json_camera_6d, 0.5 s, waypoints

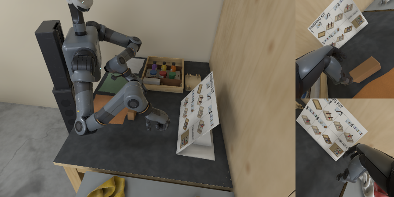R 46 135 879, -2 77 64, 100 0 3, 39, tips 17 9 124, 27 84 125, 6 44 75, -13 40 67. L -70 -24 1173, -1 76 65, -97 -15 17, 64, tips 17 -7 124, 27 -87 125, 6 -87 125, -13 -40 67. Base. Camera 1679, 1 -77 -64
{"right": {"position": [0.046, 0.135, 0.879], "rotation": [-0.026, -0.643, 0.766, 0.999, -0.001, 0.033], "gripper": 0.039, "thumb": [0.017, 0.009, 0.124], "index": [0.027, 0.084, 0.125], "middle": [0.006, 0.044, 0.075], "ring": [-0.013, 0.040, 0.067]}, "left": {"position": [-0.070, -0.024, 1.173], "rotation": [-0.226, 0.627, -0.746, -0.974, -0.153, 0.167], "gripper": 0.064, "thumb": [0.017, -0.007, 0.124], "index": [0.027, -0.087, 0.125], "middle": [0.006, -0.087, 0.125], "ring": [-0.013, -0.040, 0.067]}, "base": [0.000, 0.000, 0.000]}

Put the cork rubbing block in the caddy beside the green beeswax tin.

{"right": {"position": [0.046, 0.135, 0.879], "rotation": [-0.026, -0.643, 0.765, 0.999, -0.002, 0.033], "gripper": 0.039, "thumb": [0.017, 0.008, 0.123], "index": [0.027, 0.084, 0.125], "middle": [0.006, 0.044, 0.074], "ring": [-0.013, 0.040, 0.066]}, "left": {"position": [-0.088, 0.009, 1.159], "rotation": [-0.193, 0.630, -0.752, -0.981, -0.137, 0.137], "gripper": 0.064, "thumb": [0.016, -0.007, 0.124], "index": [0.027, -0.086, 0.125], "middle": [0.006, -0.087, 0.124], "ring": [-0.013, -0.040, 0.067]}, "base": [0.000, 0.000, 0.000]}
